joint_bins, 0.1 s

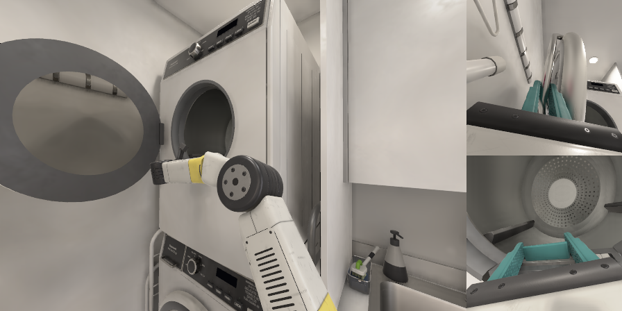R joints -34 33 14 69 68 -75 97, 760 81 1454, 89 -44 11, -44 -90 1, 78. L joints -99 -57 -116 31 85 80 93, 484 726 1516, 52 -31 80, -54 -84 2, 18. Head -4 -1. Camera -46 -3 1476, 100 -7 1, -7 -100 0

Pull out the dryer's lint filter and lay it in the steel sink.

128 128 128 128 128 128 128 90 128 128 128 128 128 128 128 1 128 128
